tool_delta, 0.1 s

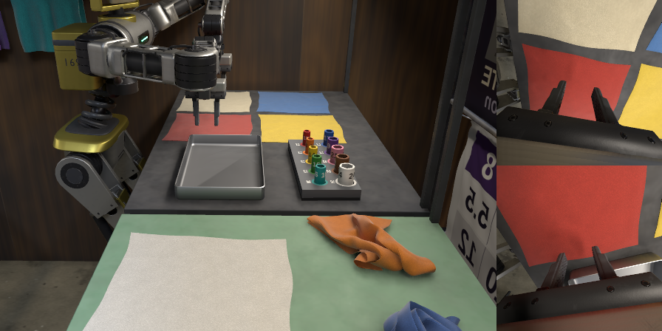R -114 453 1283, 0 100 0, 100 0 -4, 45. L -104 417 1459, 0 100 0, 100 0 -8, 46. Base. Camera 507, 1 42 91, 100 -1 0

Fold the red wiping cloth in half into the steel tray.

R500500515500500500500 L503496528500500496500 B500500500
